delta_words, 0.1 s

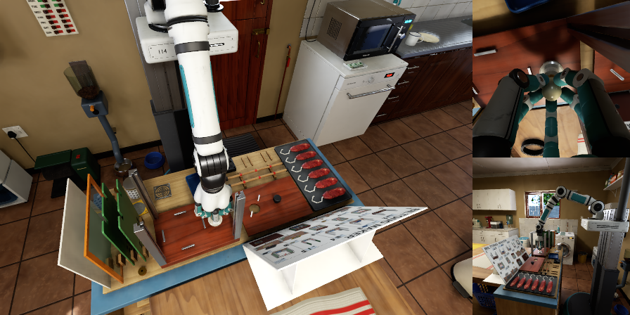R -42 653 332, 0 100 0, 72 1 -69, 23, tips 0 -19 147, 19 -7 146, 12 16 146, -11 16 146, -18 -6 146. Base. Camera 757, 3 76 65, 100 -4 0

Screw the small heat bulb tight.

R right 1 near 1 tipaway 0 open 1t500499500i501500500m501500500r500501500l499500500 B500500500
